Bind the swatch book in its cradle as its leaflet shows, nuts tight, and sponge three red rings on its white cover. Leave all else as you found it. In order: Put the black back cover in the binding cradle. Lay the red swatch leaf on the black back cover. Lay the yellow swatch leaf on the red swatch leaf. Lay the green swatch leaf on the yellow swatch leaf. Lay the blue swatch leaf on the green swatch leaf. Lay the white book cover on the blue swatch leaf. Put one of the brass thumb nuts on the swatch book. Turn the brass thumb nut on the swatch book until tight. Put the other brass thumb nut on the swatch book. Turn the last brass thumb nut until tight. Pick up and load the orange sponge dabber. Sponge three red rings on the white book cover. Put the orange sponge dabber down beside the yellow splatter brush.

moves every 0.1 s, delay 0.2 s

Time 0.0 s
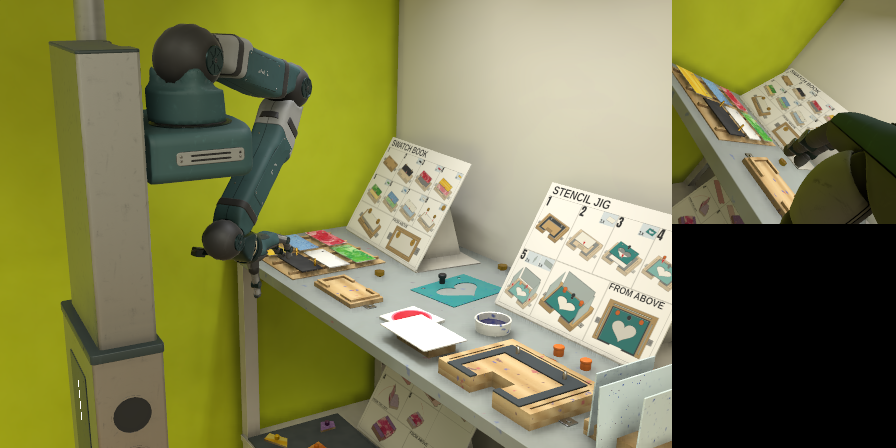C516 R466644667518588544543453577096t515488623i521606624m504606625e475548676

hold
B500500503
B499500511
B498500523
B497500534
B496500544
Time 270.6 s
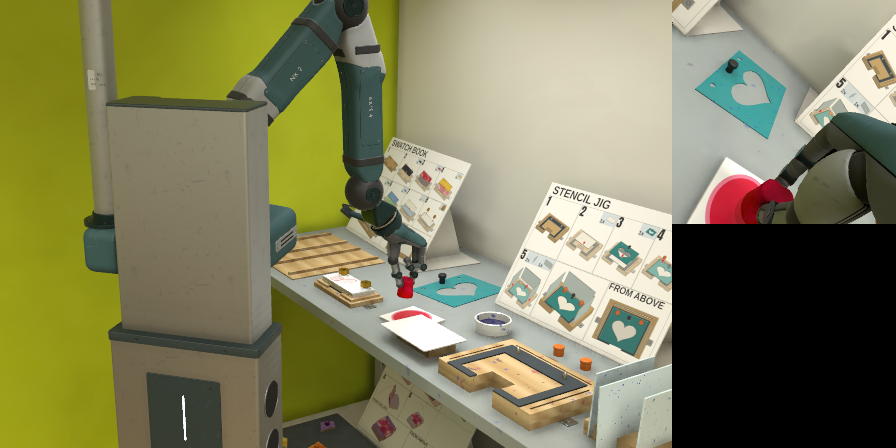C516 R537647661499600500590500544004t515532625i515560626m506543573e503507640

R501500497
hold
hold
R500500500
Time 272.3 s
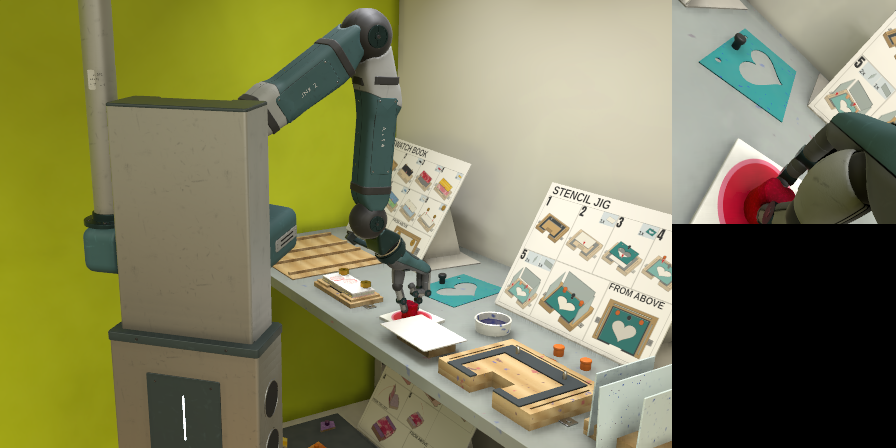C516 R540662664500600501589499545004t515532625i515560626m506543573e514521646

R499476500
R496468503500498500500
R491469509500496500500
R480480521500492500500
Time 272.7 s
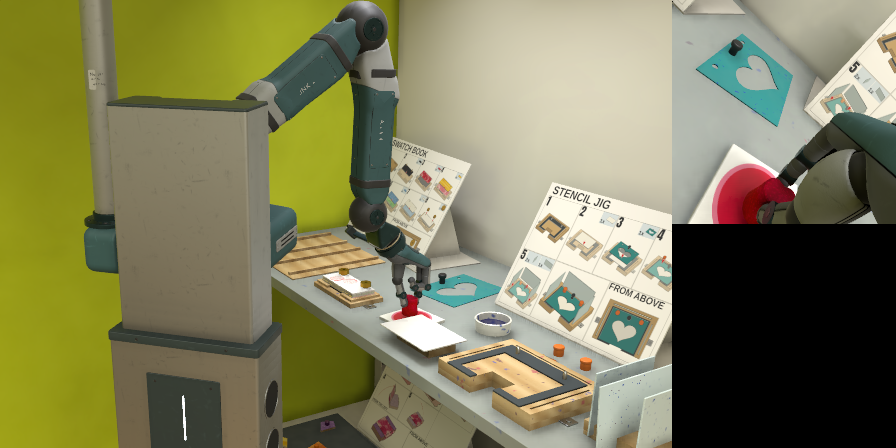C516 R539655664500600501589499545004t515532625i515560626m506543573e507513644

R469491532499487501500
R464496538499485501500
R462497539500485501500
R462498539500485500500
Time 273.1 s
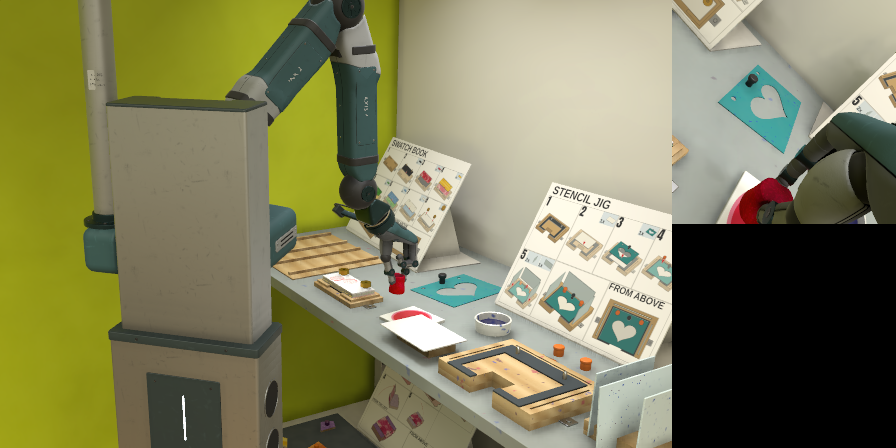C516 R530647674500600500582500558004t515532625i515560626m506543573e497507649

R463498538500485500500
R470498532500488501500
R478498523500492501500
R487499513501496500500
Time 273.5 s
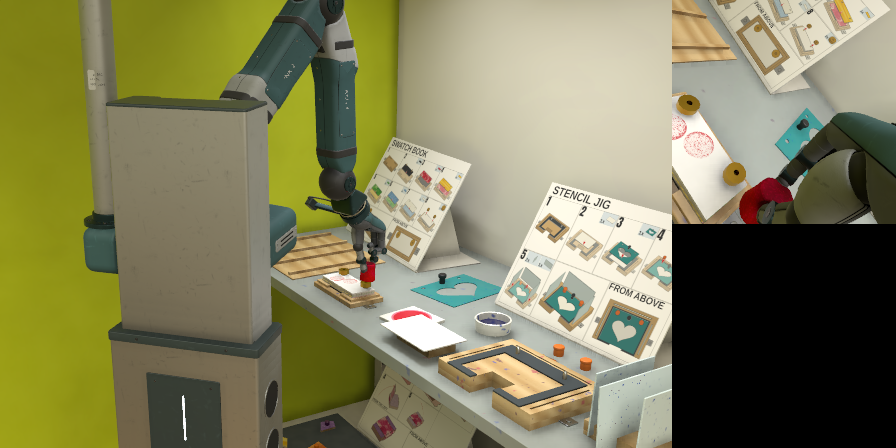C516 R515646689500600499567501575004t515532625i515560626m506543573e488506656

hold
R497500502
hold
R499500501500500500500
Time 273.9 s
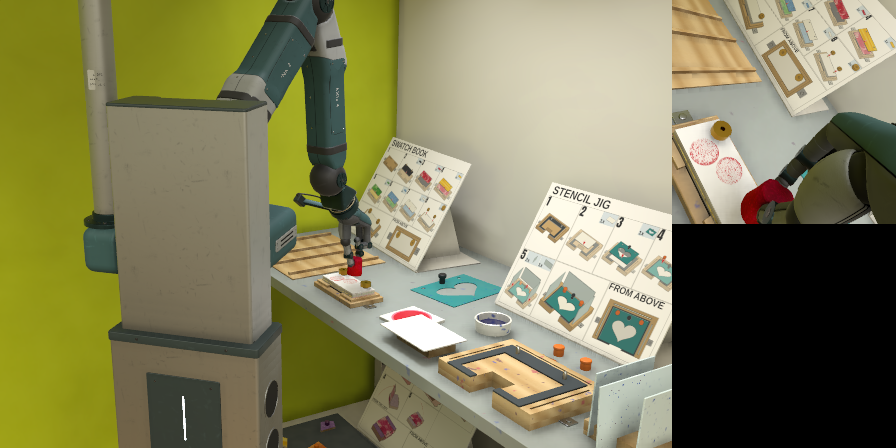C516 R511646694500600500563500578004t515532625i515560626m506543573e486506658

hold
hold
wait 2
R498509504500499500500
R497518508500498500500
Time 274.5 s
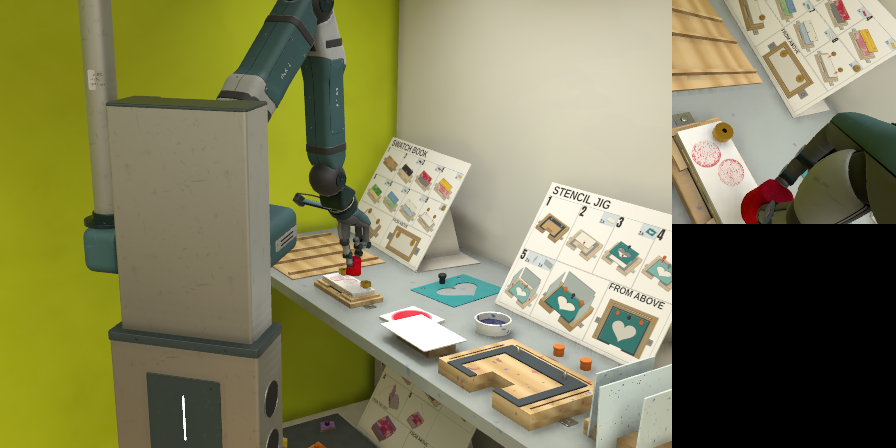C516 R510646694500600500562500578004t515532625i515560626m506543573e486506658

R498520506500498500500
R499517502
R500513500
R500510500
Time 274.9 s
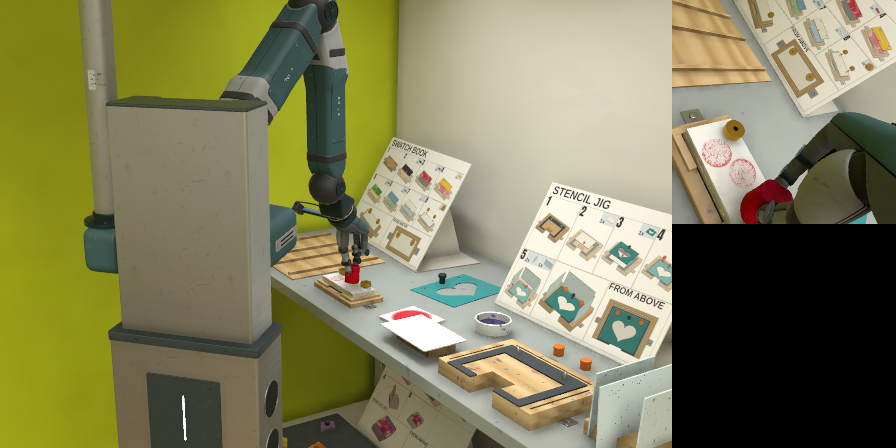C516 R509653696500600500561500580004t515532625i515560626m506543573e490513665

R500506500
hold
hold
hold
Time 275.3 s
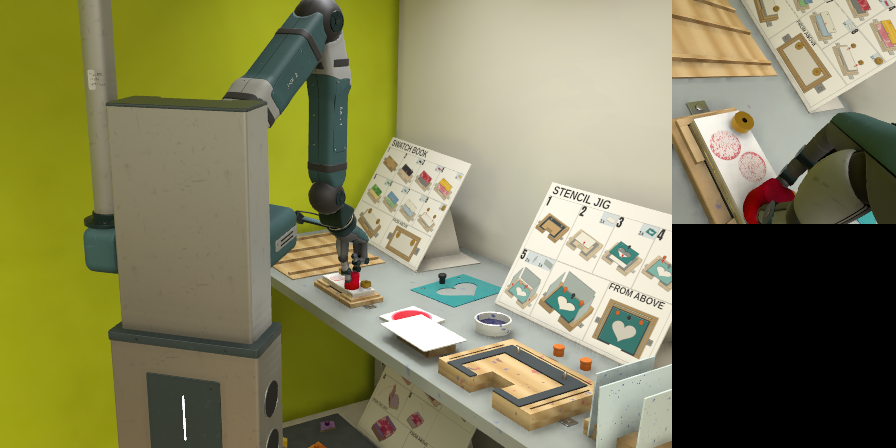C516 R509656697500600500561500580004t515532625i515560626m506543573e491516666

R501487499
R504475496500501500500
R517478483500507500500
R531488470500512500500
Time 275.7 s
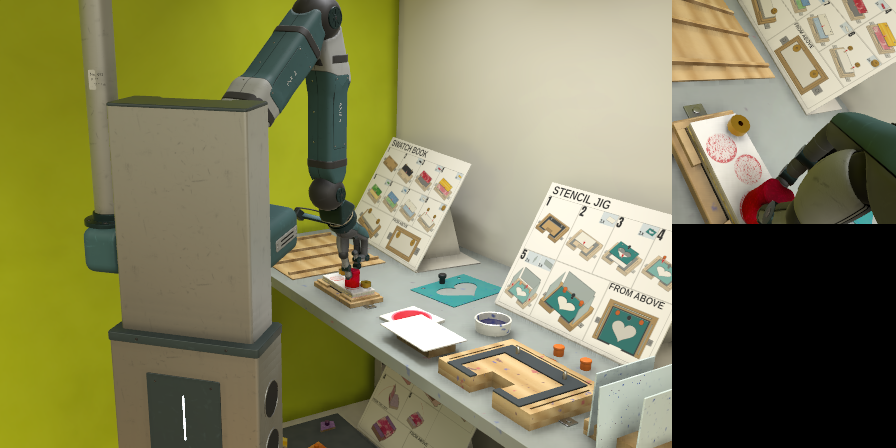C516 R510651696500600500561500579004t515532625i515560626m506543573e489511662

R538495464500515500500
R540498462500516500500
R541499461500516500500
R542500461499515500500
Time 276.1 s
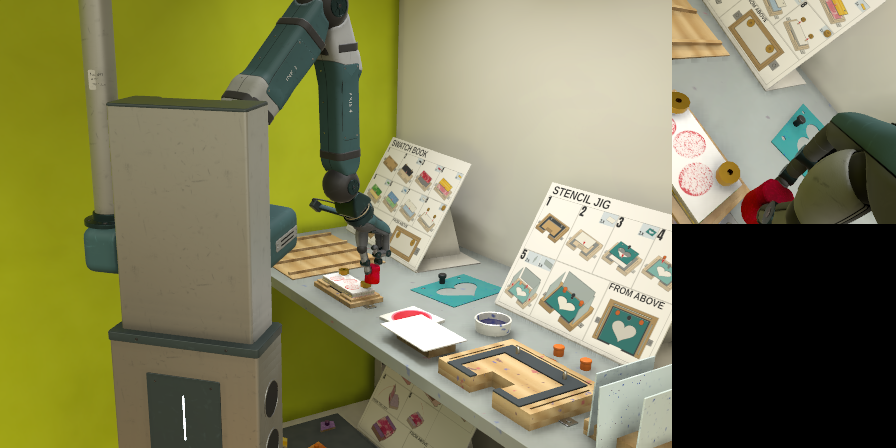C516 R524648682500600500577500564004t515532625i515560626m506543573e495508652

R542500460499515499500
R542500459500515499500
R542500459500515499500
R542500459499514500500
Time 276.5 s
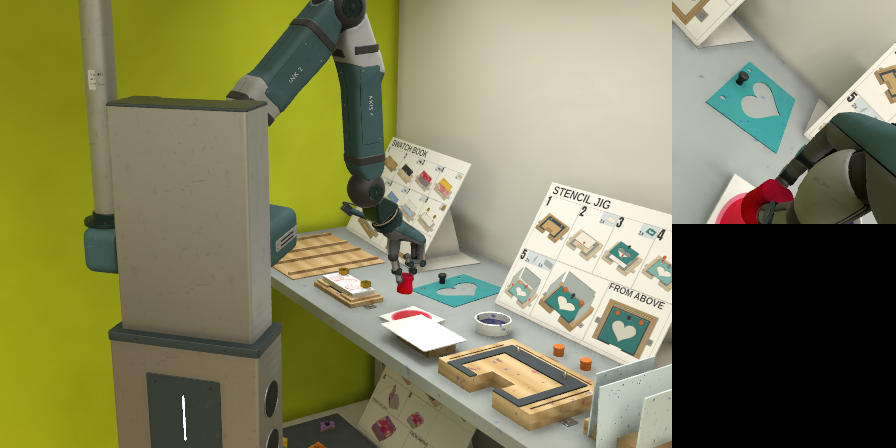C516 R542647666500600500589500545004t515532625i515560626m506543573e503508641

R541500459499513500500
R541500459499512499500
R541500459499512499500
R541500458500512500500
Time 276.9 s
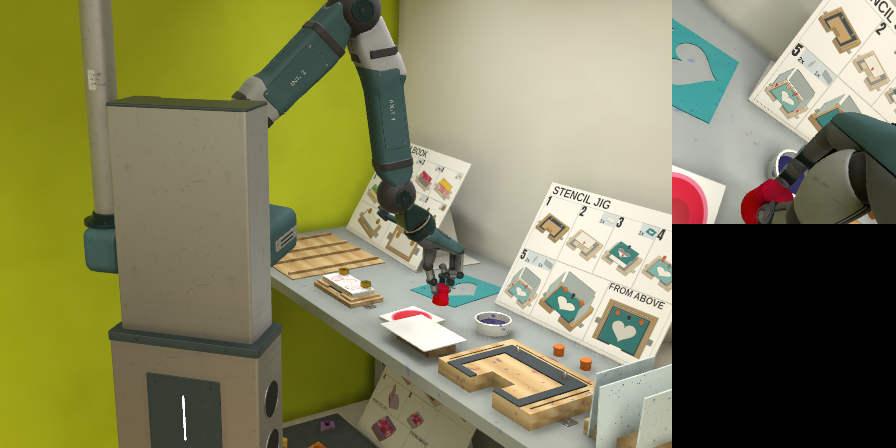C516 R559647649500600500596500527004t515532625i515560626m506543573e509510631

R541499459500511499500
R541499459499510499500
R540500459499509500500
R540500460500509500500
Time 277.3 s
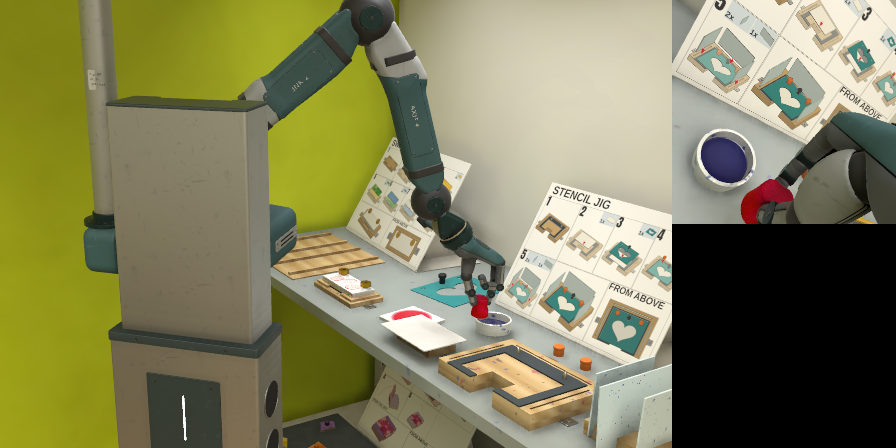C516 R576647632500600500599500510004t515532625i515560626m506543573e514513622

R540499460500509499500
R539500460500508499500
R539500460499507499500
R539499460499506499500
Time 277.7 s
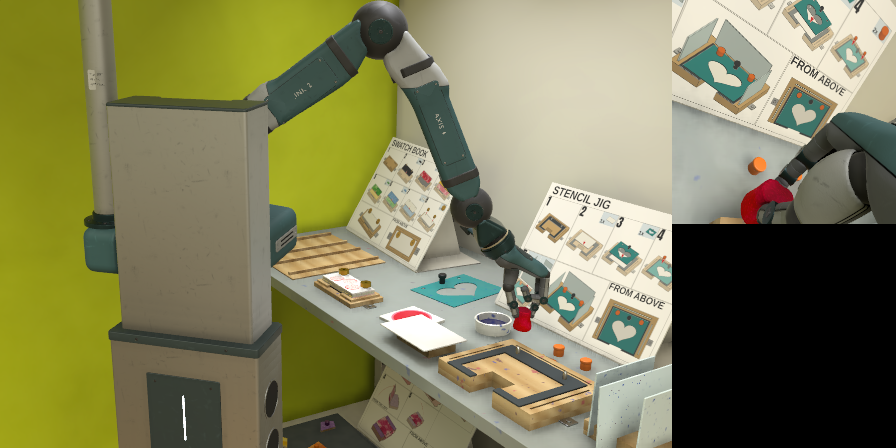C516 R593647615500600500600500497004t515532625i515560626m506543573e519519613

R539499461500506499500
R539499462500506500500
R539500462500506500500
R540500463500505499500
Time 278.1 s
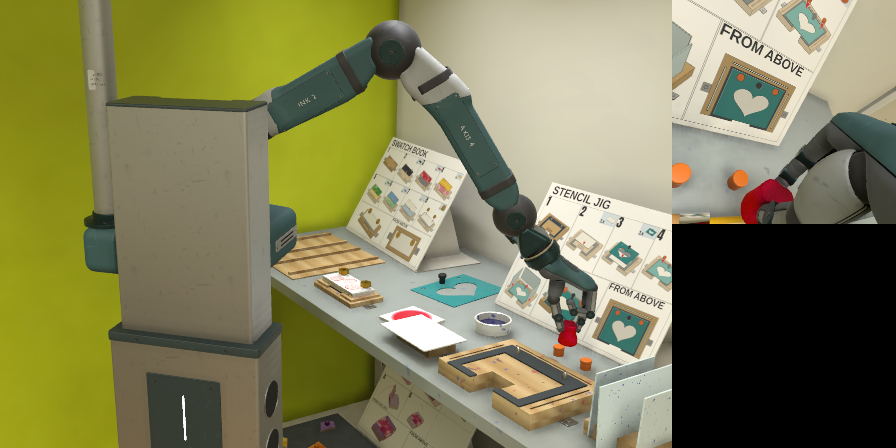C516 R611647598499600500599501487004t515532625i515560626m506543573e525528606

R544500470500504499500
R546502480
R537513488
R525525494
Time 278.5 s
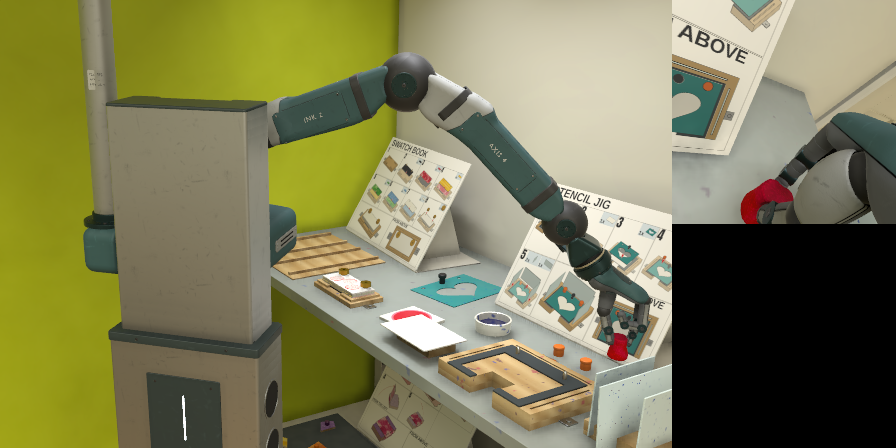C516 R629648585499600500598501481004t515532625i515560626m506543573e531542600

R512528498
R504525500
R500519501
R500513501
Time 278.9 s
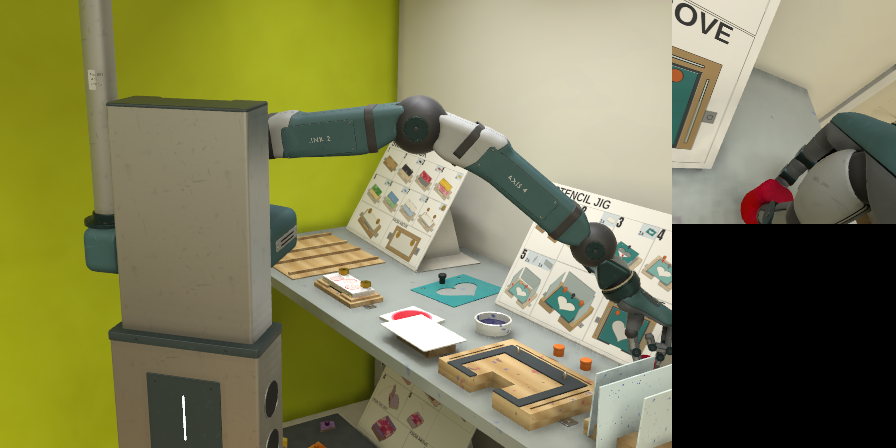C516 R636658583499600500598501481004t515532625i515560626m506543573e535557599

R500507501500500499500
hold
hold
hold
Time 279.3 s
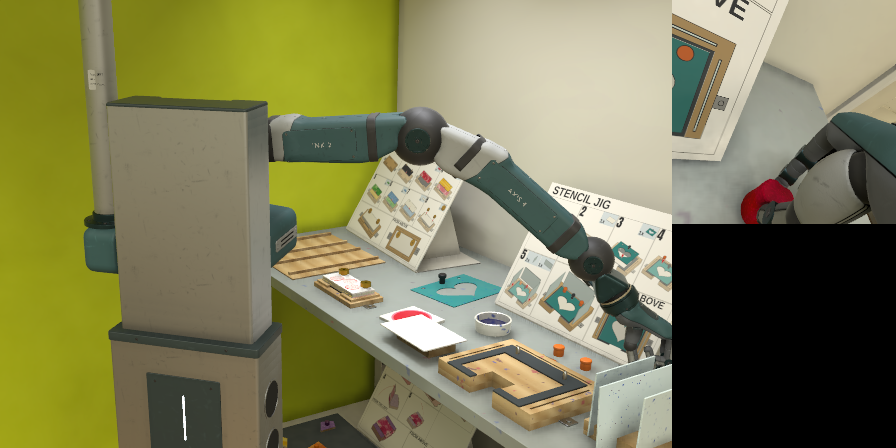C516 R636662584500600500598500481004t515532625i515560626m506543573e535560599

hold
hold
R500500499
hold
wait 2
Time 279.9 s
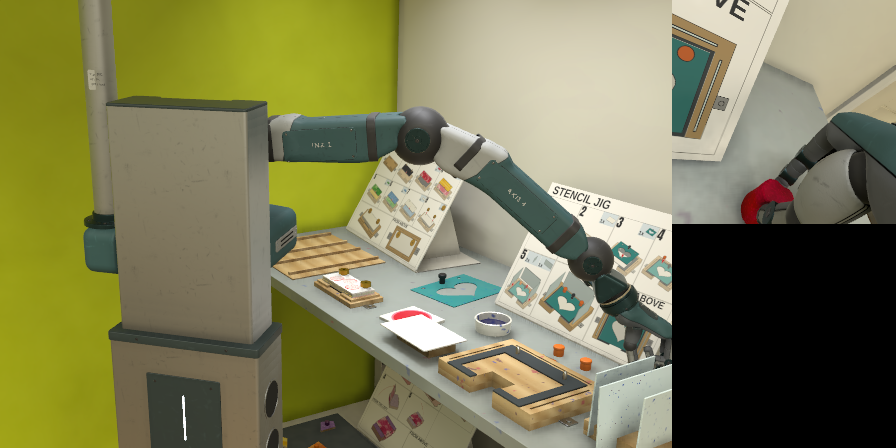C516 R636662583500600500598500481004t515532625i515560626m506543573e535560599

Rt500502499i500498499
Rt500493500i500507500m500500501
Rt501484500i500518500
Rt501482499i500519499m500500502
Rt501485499i500516499m500500501
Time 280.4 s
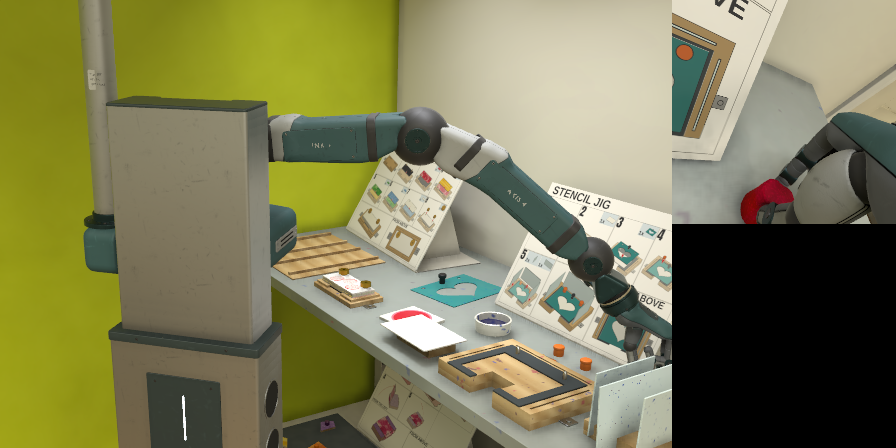C516 R636662583500600500598500481010t515528625i515564626m506544573e535560599

Rt500493499i500507499
hold
hold
R500494501
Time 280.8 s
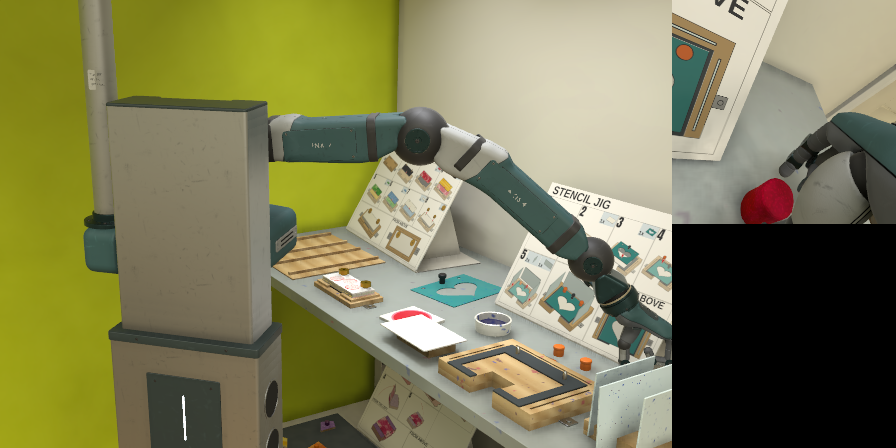C516 R636662583500600500598500481035t515512624i515582626m506543574e535560599

R500485501
R499475501
R498468501
R492465503
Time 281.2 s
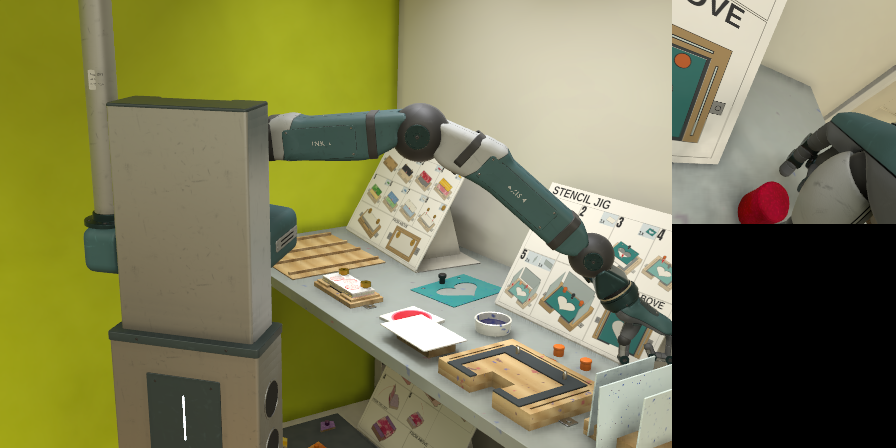C516 R636658584500600500598500481035t515512624i515581625m506543574e534555599

R481466505500500501500
R473468505
R469471505
R472476505
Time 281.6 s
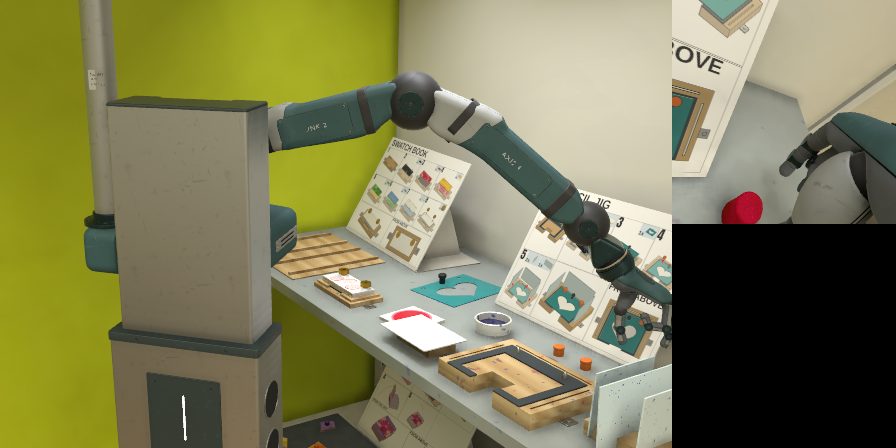C516 R631643585500600500598500481035t515512624i515582625m506543574e529538601

R479482504
R487490502
R495496501
hold
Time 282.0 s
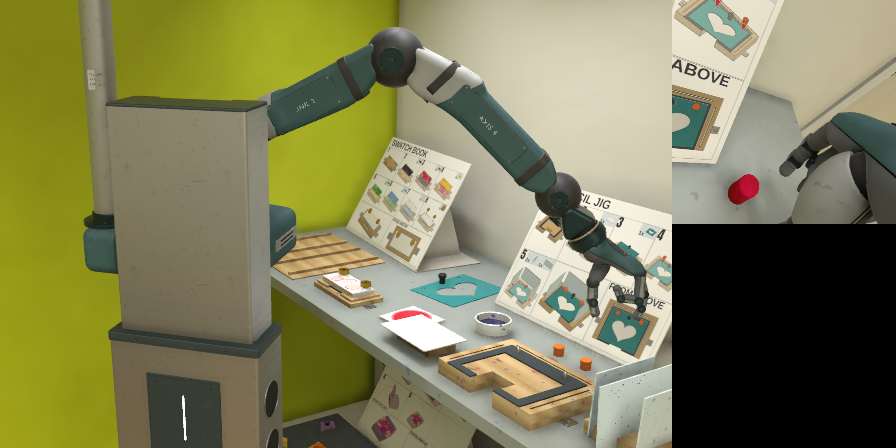C516 R620633587501600500598499482035t515512624i515581625m506543574e523525602

hold
hold
hold
hold
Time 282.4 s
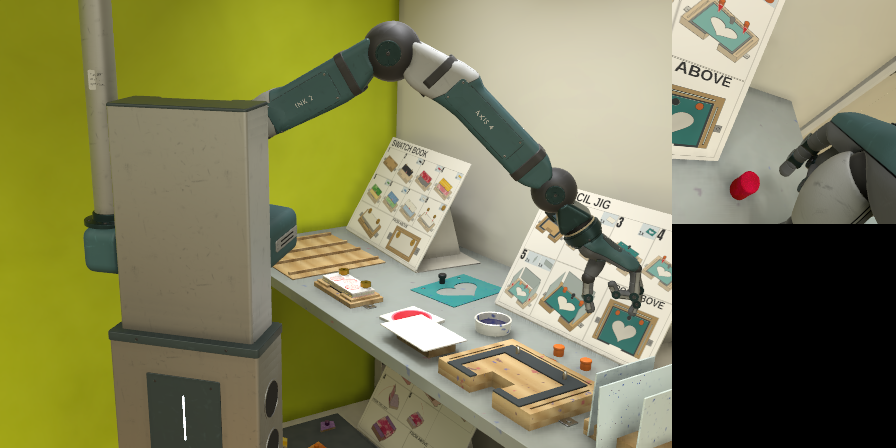C516 R619633587500600500598500482035t515512624i515581625m506543574e523525602

hold
hold
hold
hold
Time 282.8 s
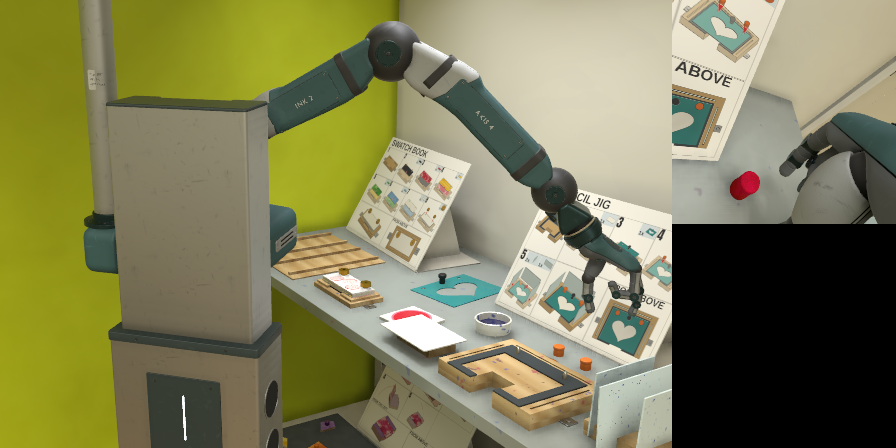C516 R619633587500600500598500482035t515512624i515581625m506543574e523525602

hold
hold
hold
hold
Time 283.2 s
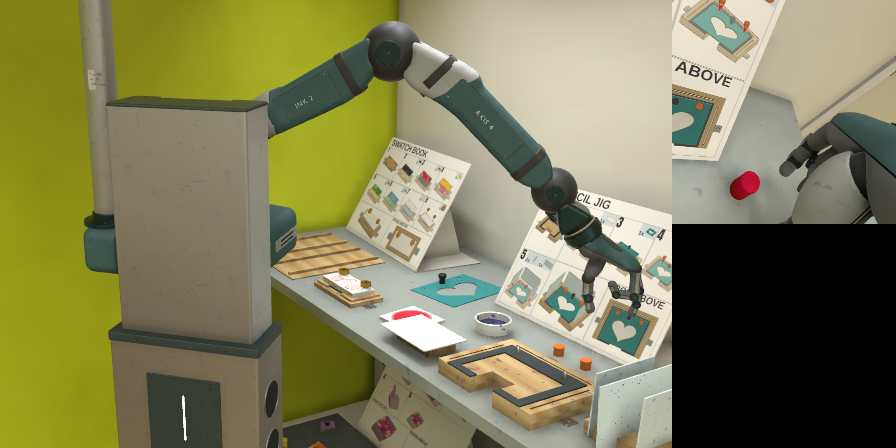C516 R619633587500600500598500482035t515512624i515581625m506543574e523525602

done
